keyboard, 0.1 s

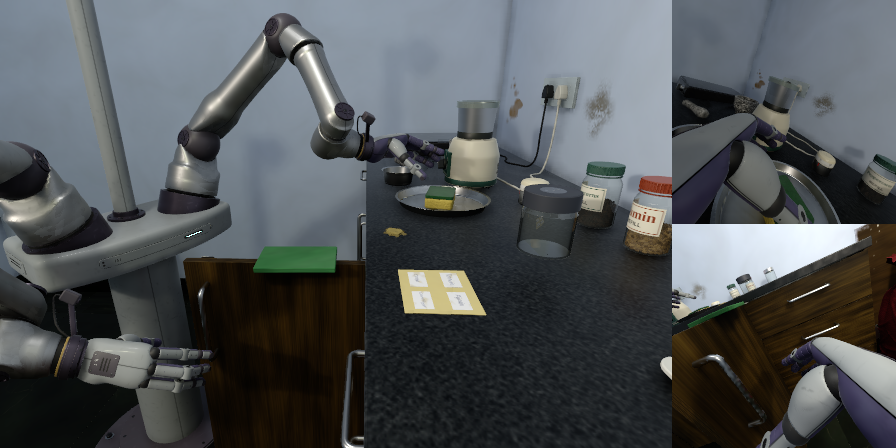R -296 455 577, 40 53 75, 89 -2 -46, 106, tips 16 -13 135, 28 115 137, 6 116 138, -18 116 134. L 220 186 913, 81 48 -33, -47 22 -86, 106, tips 17 13 136, 28 -114 137, 6 -116 137, -18 -116 134. Camera 1129, -1 34 94, 100 2 0

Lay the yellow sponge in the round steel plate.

L> a18 r10 w5 q1 j1
